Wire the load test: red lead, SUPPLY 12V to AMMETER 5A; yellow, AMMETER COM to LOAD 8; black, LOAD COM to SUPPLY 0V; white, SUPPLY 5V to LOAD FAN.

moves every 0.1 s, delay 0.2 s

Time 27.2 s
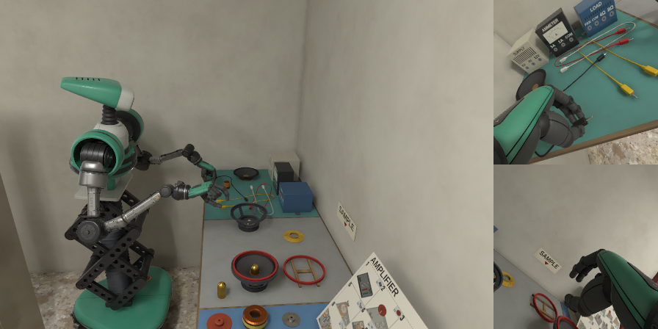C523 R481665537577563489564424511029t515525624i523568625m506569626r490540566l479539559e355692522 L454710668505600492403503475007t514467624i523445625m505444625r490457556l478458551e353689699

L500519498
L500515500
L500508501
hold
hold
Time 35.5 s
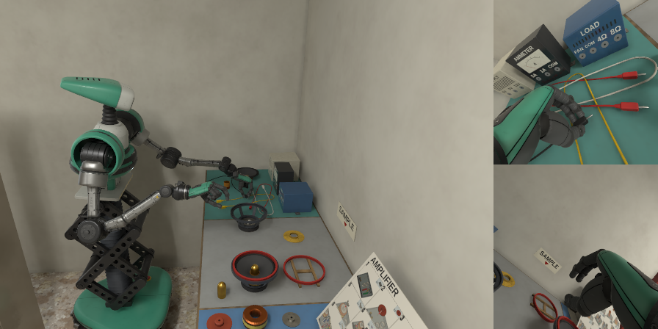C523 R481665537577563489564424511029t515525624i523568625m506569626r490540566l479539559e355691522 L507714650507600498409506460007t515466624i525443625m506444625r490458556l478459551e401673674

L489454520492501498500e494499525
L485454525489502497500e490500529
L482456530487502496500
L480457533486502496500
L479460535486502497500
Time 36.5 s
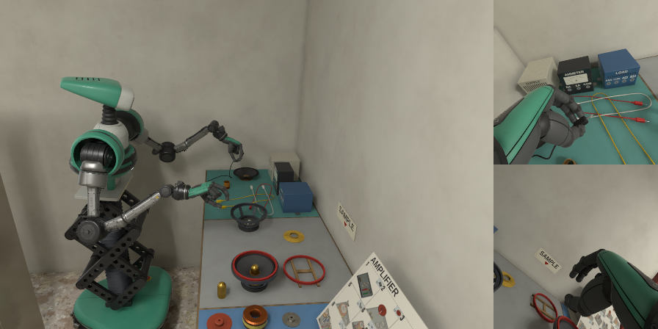C523 R481665537577563489564423511029t515525624i523568625m506569626r490540566l479539559e355691522 L492671674516591463407501462007t515466624i525443625m506444625r490458556l478459551e390674697

L472473535489499500500
L472477532490499500500
L474481529491499501500
L476485527492499501500
L479488524493499501500
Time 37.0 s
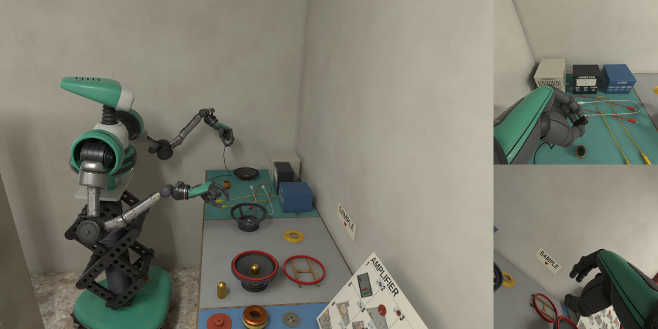C523 R481665537577563489564423511029t515525624i523568625m506569626r490540566l479539559e355691522 L478655691519581445407496462007t515466624i525443625m506444625r490458556l478459551e383673705

L482490520494500501500
L490493512
L497498504499500500500
L500500500
hold
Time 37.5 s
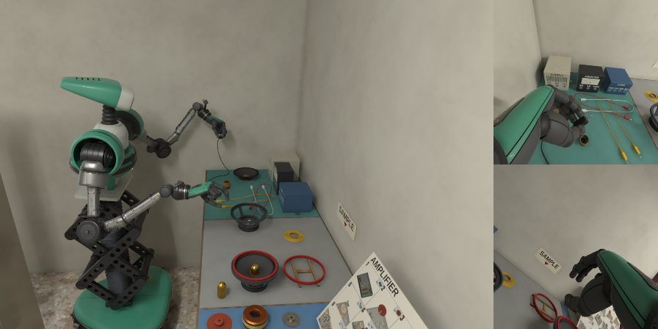C523 R481665537577563489563423511029t515525624i523568625m506569626r490540566l479539559e355691522 L468648702519574436408491462007t515466624i525443625m506444625r490458556l478459551e379672709

hold
hold
hold
hold
hold
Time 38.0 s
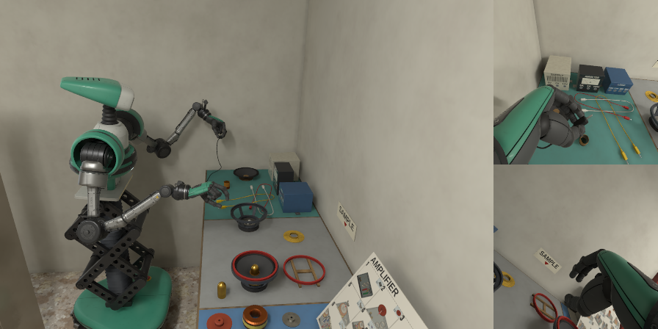C523 R481665537577563489564423511029t515525624i523568625m506569626r490540566l479539559e355691522 L468648702519574436408491462007t515466624i525443625m506444625r490458556l478459551e379673709

hold
hold
hold
hold
hold
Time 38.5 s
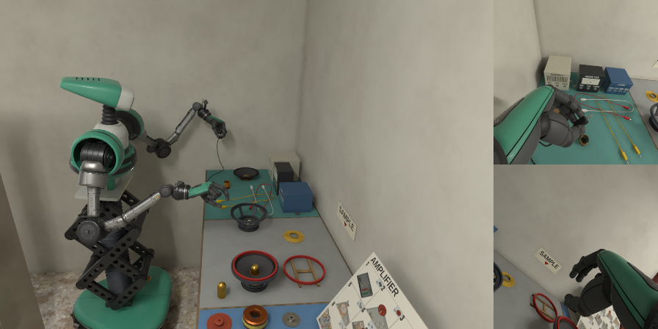C523 R481665537577563489564424511029t515525624i523568625m506569626r490540566l479539559e355691522 L468648702519575436408491462007t515466624i525443625m506444625r490458556l478459551e379673709

hold
L499512495502501502500
L499525490504503504500
L498535486506504506500
L498538484507504506500
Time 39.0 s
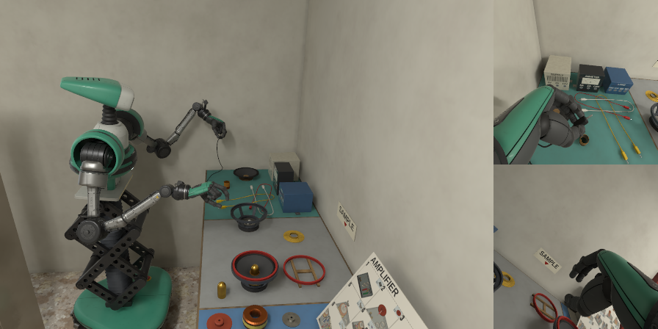C523 R481665537577563489564424511029t515525624i523568625m506569626r490540566l479539559e355691522 L468649702519575436408491462007t515466624i525443625m506444625r490458556l478459551e378673708

L499541481509503506500
L500542480510503505500
L500541479510503504500
L500539480510502503500
L500536480510501502500
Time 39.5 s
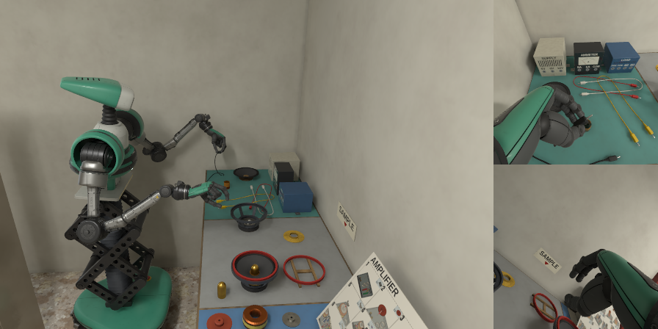C523 R481665537577563489564424511029t515525624i523568625m506569626r490540566l479539559e355691522 L467669694507584446407486466007t515466624i525443625m506444625r490458556l478459551e373678706

L501534480510500502500
L501531479511500501500
L502529477512500500500
L502527475513499499500
L503526474514499498500
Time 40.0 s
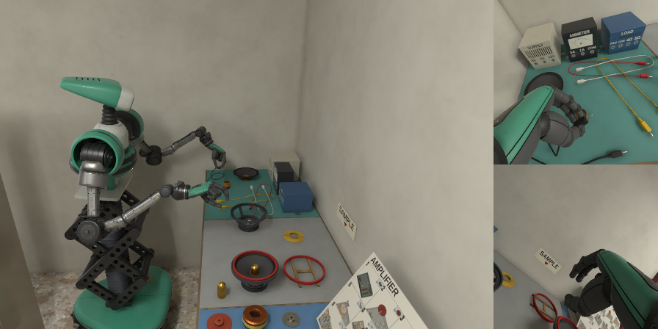C523 R481665537577563489564424511029t515525624i523568625m506569626r490540566l479539559e355691522 L467690683501593464407488466007t515466624i525443625m506444625r490458556l478459551e368683703

L503526475514498498500
L503527476514498498500
L503527479512499498500
L502527482509499498500
L501526489506499499500
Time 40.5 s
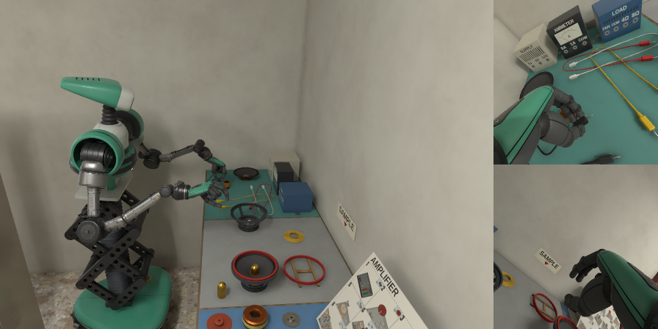C523 R481665537577563489564424511029t515525624i523568625m506569626r490540566l479539559e355691522 L468705671505599488407500462007t515466624i525443625m506444625r490458556l478459551e368686698

L500524495
L500520499501500499500
L500515500
L500509500i497512495m499512495
hold
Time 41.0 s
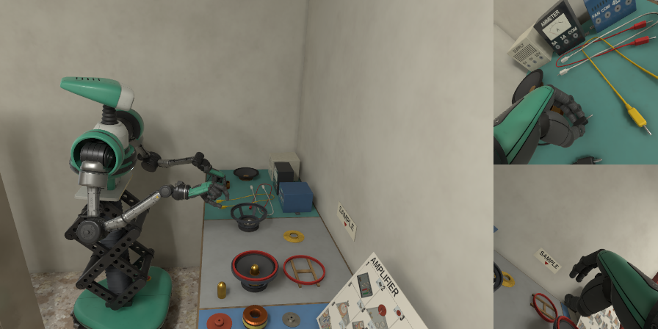C523 R481665537577563489564424511029t515525624i523568625m506569626r490540566l479539559e355691522 L469718667507600498408505462007t515466624i525443625m506444625r490458556l478459551e367689694

hold
hold
Lt502487496i498506498m500506497
Lt500499500i500501500m501500500
L500500500t500501500i500499500m500499500
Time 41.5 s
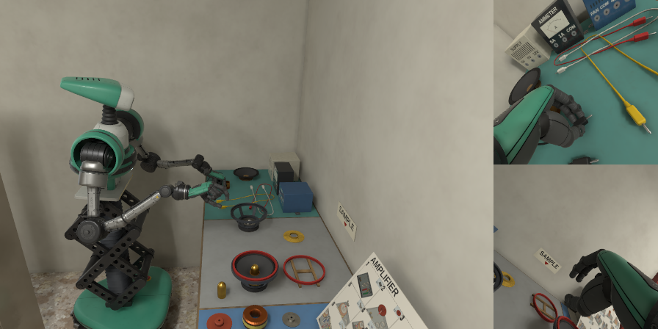C523 R481665537577563489564424511029t515525624i523568625m506569626r490540566l479539559e355691522 L469720667507600498408506462007t515466624i524443625m505444625r490458556l478459551e366689693

Lt500501500i500498500m500498500
Lt500501500i500498500m499498500
L500498501t500502500i500497500m500497500
L499491503t500504500i500495500m500494500r500500503l500500502
L498482505t500503500r500501504l500501503
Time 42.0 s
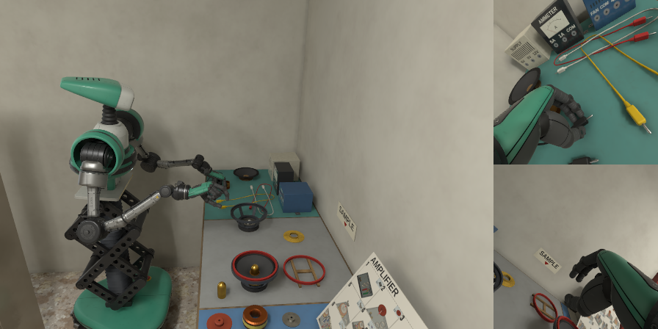C523 R481665537577563489564424511029t515525624i523568625m506569626r490540566l479539559e355691522 L469720667507600498408506462013t515469625i524441625m505441626r490458556l478459551e366689693

L497474506501498498500t501501500r500503504l501502506
L497470509502495495500r500501505
L496467515504491491500r500501505l500500503
L495466522505487488500r500500504l500500502
L496464531505484485500l500500502e489497510
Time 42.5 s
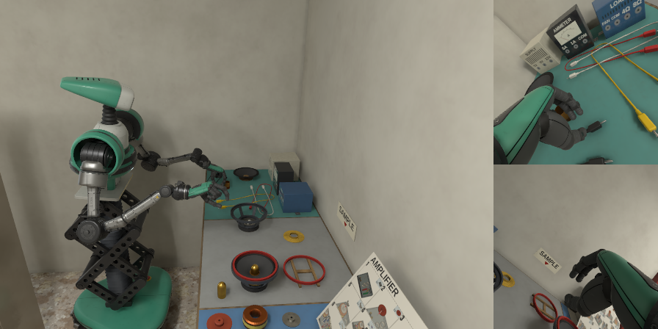C523 R481665537577563489564423511029t515525624i523568625m506569626r490540566l479539559e355691522 L468710669511599499409509459021t515472625i524436625m506436626r490460561l479460556e366688695

L497464538504483482500r500500502e487497512
L497464544504482480500r500500501e484497511
L497465547503482479500e483499508
L498466547502483478500e484499506
L497469544501484479500e486500504
